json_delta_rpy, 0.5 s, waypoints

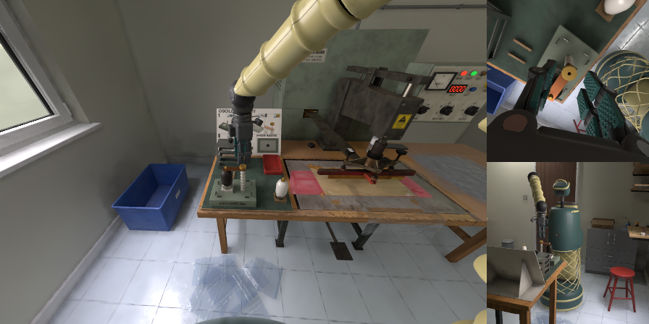R 679 36 231, 1 0 -100, -95 -31 -1, 44. Head 3 34. Camera 138 4 572, 82 4 -56, 5 -100 0

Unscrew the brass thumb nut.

{"arm": {"position": {"x": -2.6, "y": -0.7, "z": -1.9}, "rotation": {"roll": -0.6, "pitch": 0.5, "yaw": -1.4}}}
